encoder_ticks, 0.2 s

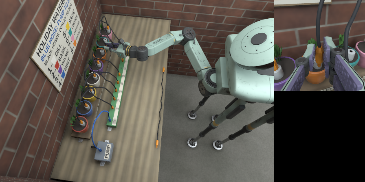R joints 65 104 -74 109 -142 70 72, 891 -139 196, 92 -30 -24, -31 -95 1, 14. Torso joints 486. Base. Camera 601 621 1131, 6 -45 -89, -99 -13 0
2790,3230,1209,3286,434,2840,2871,14,486,0,0,2048

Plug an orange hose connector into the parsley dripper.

2772,3196,1173,3245,345,2765,2885,0,486,0,0,2048
